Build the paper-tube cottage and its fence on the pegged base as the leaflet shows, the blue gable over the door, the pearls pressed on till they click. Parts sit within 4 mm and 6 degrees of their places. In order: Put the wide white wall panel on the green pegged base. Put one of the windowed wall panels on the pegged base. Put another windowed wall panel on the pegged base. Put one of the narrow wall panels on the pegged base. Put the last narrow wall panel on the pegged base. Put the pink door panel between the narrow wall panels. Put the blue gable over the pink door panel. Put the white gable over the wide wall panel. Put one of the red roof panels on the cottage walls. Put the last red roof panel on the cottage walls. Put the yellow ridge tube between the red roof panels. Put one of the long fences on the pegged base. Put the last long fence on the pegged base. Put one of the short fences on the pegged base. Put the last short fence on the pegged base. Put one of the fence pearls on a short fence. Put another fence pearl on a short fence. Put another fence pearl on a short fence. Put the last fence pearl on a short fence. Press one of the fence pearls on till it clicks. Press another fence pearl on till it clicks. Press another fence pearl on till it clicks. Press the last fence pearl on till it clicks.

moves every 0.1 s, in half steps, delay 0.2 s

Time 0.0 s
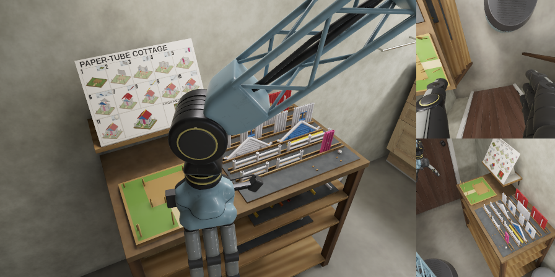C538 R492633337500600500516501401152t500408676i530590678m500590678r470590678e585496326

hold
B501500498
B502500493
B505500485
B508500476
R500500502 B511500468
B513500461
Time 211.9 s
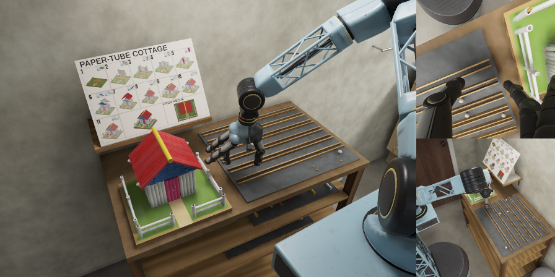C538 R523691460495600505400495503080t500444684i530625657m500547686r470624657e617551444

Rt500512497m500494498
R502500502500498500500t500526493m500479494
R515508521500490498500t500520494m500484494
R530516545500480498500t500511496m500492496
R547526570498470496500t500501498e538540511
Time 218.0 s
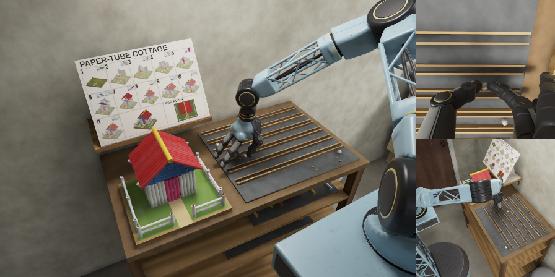C538 R528703481500600500406500465011t500480676i530611668m500514678r470611667e618568451

R492452392498498500500i500502498m500494498r500497502e499442476
R490454392t500506498i500499501m500492497r500498501e493444476
R478458395498498500500i500494503m500491497r500496502e479452481
R462462397498496500500t500507497i500493504m500490496r500495502e464460487
R443474404t500508497i500496502m500489496r500494503e442476500
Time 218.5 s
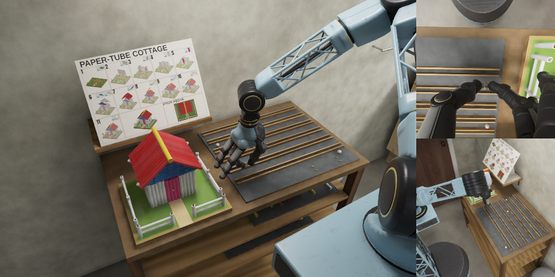C538 R526692455500600501407500463012t500480676i530609669m500515678r470603672e618553445

R429482410498498498500i500495502m500488495r500495502e426488509
R421488421498498498500i500495502e414496511
R423494431498496500500i500495503r500498501e420504511
R444504452i500496502m500489496e438510510
R467514471e460516511
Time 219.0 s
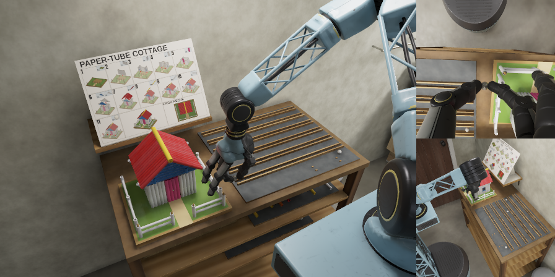C538 R514685434501600501408501462011t500480676i530600674m500514678r470596675e603547444

R488512488
R496506496
hold
hold
hold
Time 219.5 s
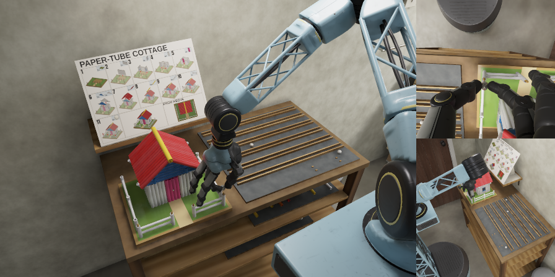C538 R503687425500600500408501460011t500480676i530595676m500514678r470595676e593549446

R502504500
R502510500
R502512500
R500512498
R500512498
R500512500
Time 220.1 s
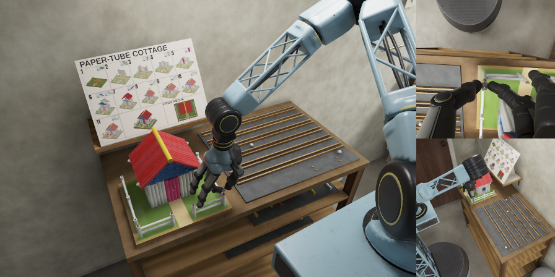C538 R504688425500600500408500460011t500480676i530595676m500514678r470595676e593550447

R500512500
R500512500
R500510500
R500496500
R500492500
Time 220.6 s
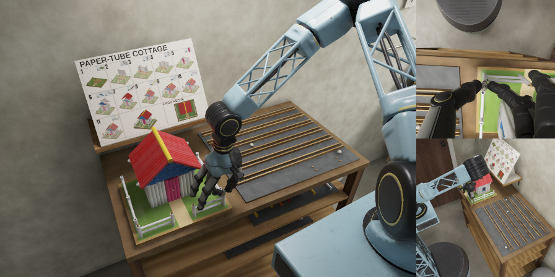C538 R504692424500600500408500460011t500480676i530595676m500514678r470595676e592551448

hold
hold
hold
hold
hold
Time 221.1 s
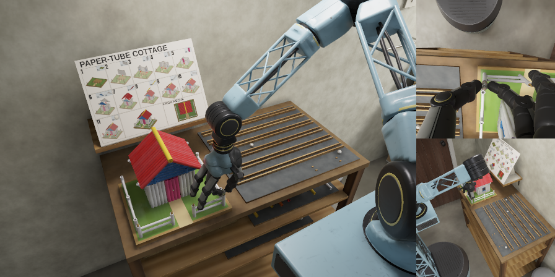C538 R504691424500600500408500460011t500480676i530595676m500514678r470595676e592551447

hold
hold
hold
hold
hold
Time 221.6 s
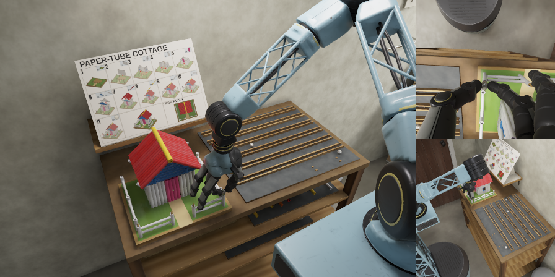C538 R504691424500600500408500460011t500480676i530595676m500514678r470595676e592551447

hold
R500504500
R500506500
hold
hold
hold
